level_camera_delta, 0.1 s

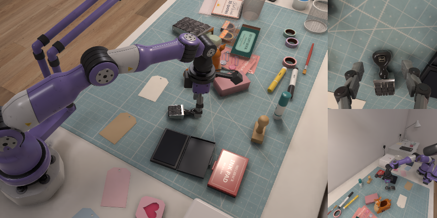R 97 671 566, 0 100 0, -1 0 -100, 54. Camera 715, 0 77 63, 100 0 0

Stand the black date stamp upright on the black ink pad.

R500520501500498500500
